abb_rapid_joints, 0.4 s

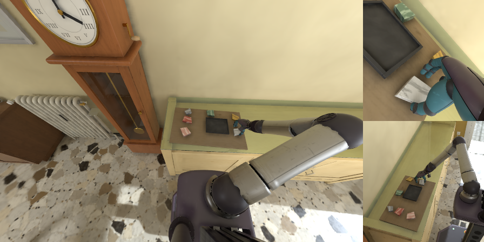R joints 61 61 29 97 47 10 -108, 515 -246 32, -1 0 -100, 97 22 -1, 65, tips 15 6 124, 24 86 125, 6 86 125, -10 40 66, -22 39 59. Torso joints 846. Base. Camera 14 155 820, 58 3 -82, 5 -100 0
MoveAbsJ [61.0,61.3,28.6,96.8,46.8,10.2,-108.4], vmax, fine, tool0;
g_MoveTo 65.2;
Set_thumb [15.0,5.6,124.3];
Set_index [23.6,85.9,125.4];
Set_middle [5.8,85.6,125.4];
Set_ring [-9.8,39.8,65.6];
Set_little [-21.6,38.8,59.3];
Set_torso [846.3];
Set_base [0.0,0.0,0.0];

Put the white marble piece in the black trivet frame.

MoveAbsJ [63.9,61.6,30.5,98.6,46.2,9.8,-110.2], vmax, fine, tool0;
g_MoveTo 60.6;
Set_thumb [15.0,10.7,124.3];
Set_index [23.6,86.1,125.4];
Set_middle [5.8,85.8,125.4];
Set_ring [-9.8,39.9,65.9];
Set_little [-21.5,38.6,59.5];
Set_base [0.0,-0.1,0.0];
